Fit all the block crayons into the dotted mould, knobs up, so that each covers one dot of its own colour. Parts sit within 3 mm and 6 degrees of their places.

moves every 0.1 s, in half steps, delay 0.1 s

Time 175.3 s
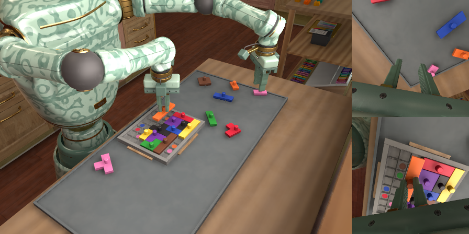C539 R486658457500600500600500493012e446585399 L569647473500600500482500598035e526591531

R500518502
R500524502
R498522500
R498516500
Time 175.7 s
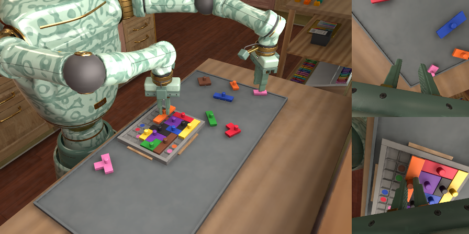C539 R486662457500600500600500492012e446587400 L569647473500600500482500598035e526591531

R498512500
R500510498
R499508496
R499508496
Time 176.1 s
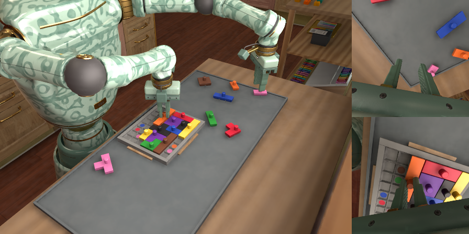C539 R486664457500600500600500493012e446589400 L569647473500600500482500598035e526591531

R500508500
hold
hold
hold
R498502500500500500506
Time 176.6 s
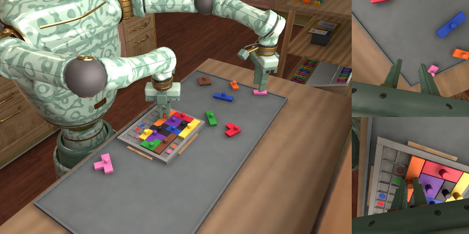C539 R486666457500600500600500492012e446590400 L569647473500600500482500598035e526591531

hold
hold
hold
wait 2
R500484500
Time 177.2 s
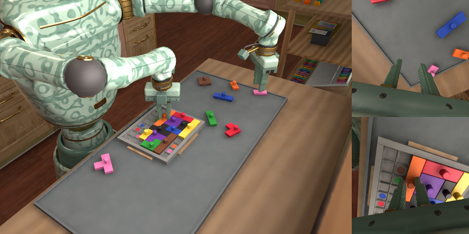C539 R486666457500600500600500492018e446589400 L569647473500600500482500598035e526591531

R500466500
R493454493
R482454482500500500515
R465468460
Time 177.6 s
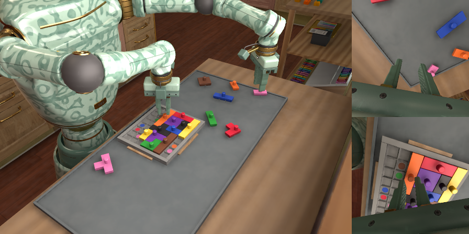C539 R485659456500600500600500492018e445586399 L569647473500600500482500598035e526591531

R448488438500498500500
R436498425
R432500422500498502500
R431500420500498502500
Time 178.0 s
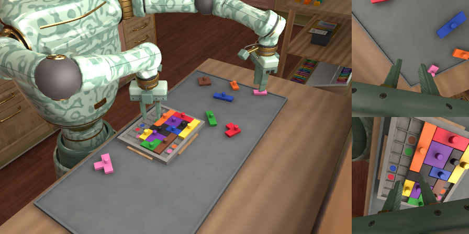C539 R474656443501600500600499493033e436582387 L569647473500600500482500598035e526591531

R431500420
R431500420498498500500
R431500420498496502500
R431502420
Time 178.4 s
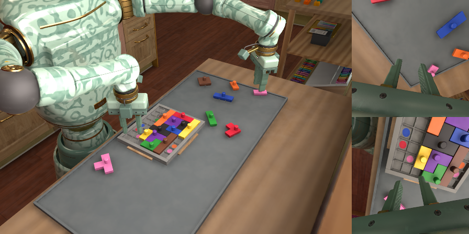C539 R461656426501600500600499495033e420580373 L569647473500600500482500598035e526591531

R434506422500498502500
R439516429500498500500
R448524440
R465526460
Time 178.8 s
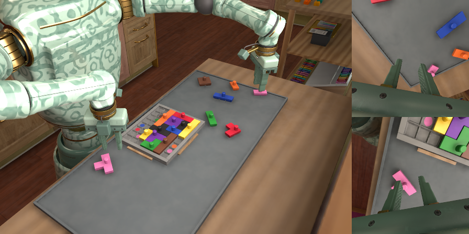C539 R448658411501600501600499497033e400580364 L569647473500600500482500598035e526591531

R481520480
R493510493
hold
R498500500
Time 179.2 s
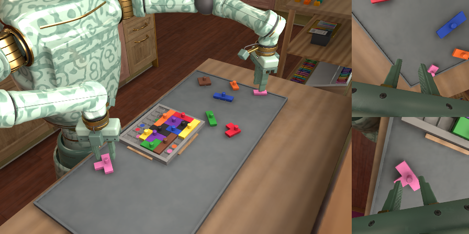C539 R444662407500600500600500497033e393582362 L569647473500600500482500598035e526591531

R498500500
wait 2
R498510502500500500496
R498520502
R500526502500500500496
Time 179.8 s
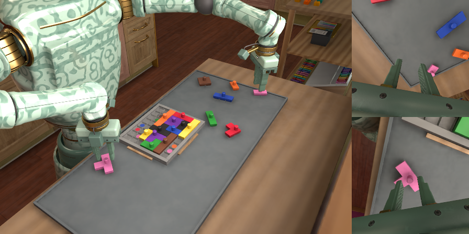C539 R444664407500600500600500497029e393583362 L569647473500600500482500598035e526591531

R500524500
R498518500500500500496
R500510500
R500506500500500500496
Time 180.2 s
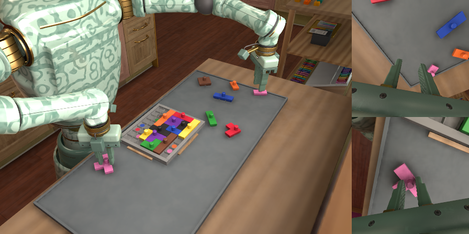C539 R444668407500600500600500497021e394585362 L569647473500600500482500598035e526591531

hold
R498506500500500500496
hold
R498506500500500502496
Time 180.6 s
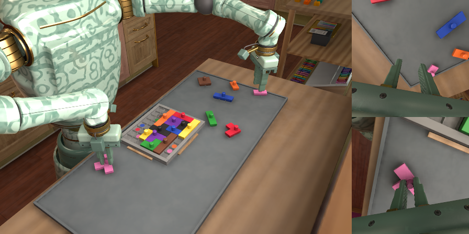C539 R444668407501600500600499497014e394585362 L569647473500600500482500598035e526591531

hold
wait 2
R498494500500500500497
R498480500
R500458502500504500497
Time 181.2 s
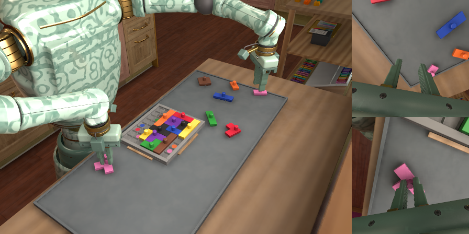C539 R444667407500600500600500497013e394585362 L569647473500600500482500598035e526591531

R503444506500510500500
R507444511500530500500
R512452517500548500500
R515470522500562500500
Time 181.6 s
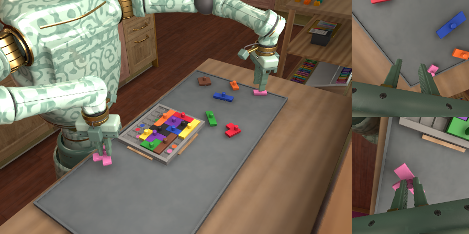C539 R445658408500600499599500487012e393581362 L569647473500600500482500598035e526591531

R515486524500568500500
R515496524500570500497
R515498524500572500500
R515498526500572500500
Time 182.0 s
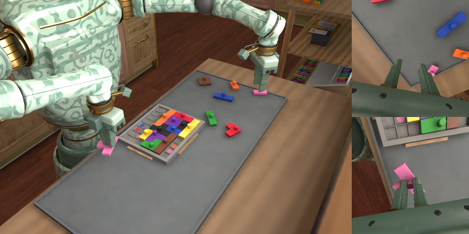C539 R448654413500600499583499444012e398581363 L569647473500600500482500598035e526591531

R515500526500570500500
R517500524500570500500e529512508
R515500524500572500500e530512510
R515498524500572500500e527514509
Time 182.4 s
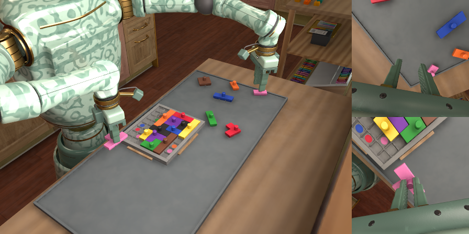C539 R451654418500600500544500410012e404584365 L569647473500600500482500598035e526591531

R515500524500570500500
R517500524500570500500
R515498526500572498500
R513498527500572498500
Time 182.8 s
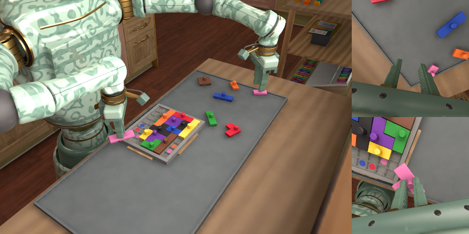C539 R455654423500600500495500400012e410588367 L569647473500600500482500598035e526592531

R515500524500570500500
R517502524500570500500
R517504524500570500500
R513510523500564500500
